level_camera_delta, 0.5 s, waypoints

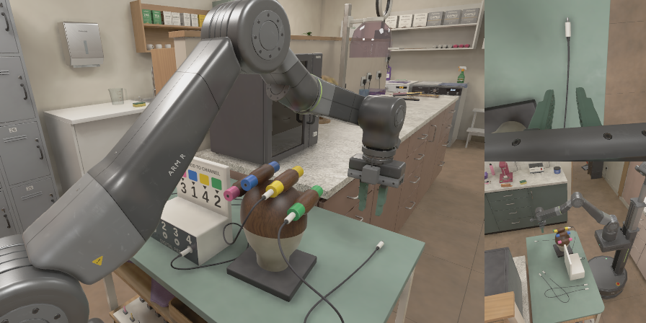R 297 354 641, -1 100 0, 76 0 -65, 28. Base. Camera 1327, -1 34 94, 100 3 0

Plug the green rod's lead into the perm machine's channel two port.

R562594553500505500500 B500500500
